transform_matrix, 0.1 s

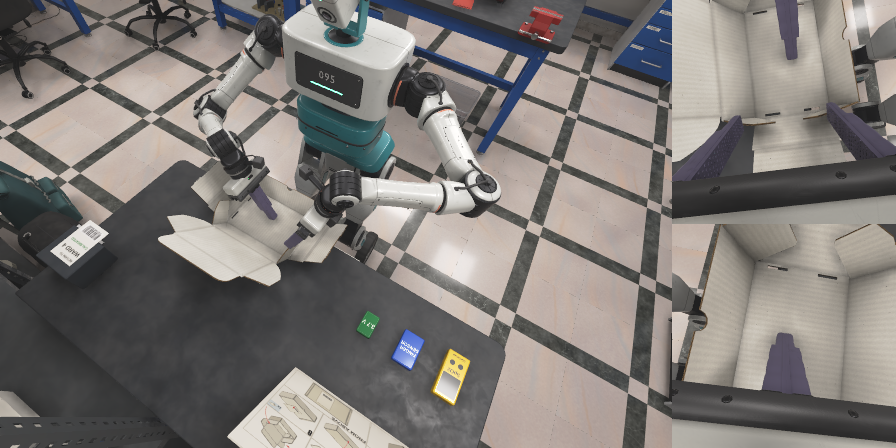R 424 -19 19, 1 48 -88, 100 -1 1, 0. L 450 115 106, 2 -41 -91, -100 1 -2, 116. Base. Camera 809 375 847, -48 -22 -85, -50 86 6
right matrix: 0.003 1.000 0.009 0.424 0.876 -0.007 0.483 -0.019 0.483 0.007 -0.876 0.019; gripper: 0.000
left matrix: -0.021 -1.000 0.016 0.450 -0.912 0.012 -0.411 0.115 0.410 -0.023 -0.912 0.106; gripper: 0.116
base: 0.000 0.000 0.000

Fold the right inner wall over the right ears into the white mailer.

right matrix: 0.009 1.000 0.004 0.424 0.881 -0.010 0.472 -0.020 0.472 -0.001 -0.881 0.007
left matrix: -0.016 -1.000 0.027 0.450 -0.914 0.004 -0.406 0.115 0.406 -0.031 -0.913 0.086; gripper: 0.099
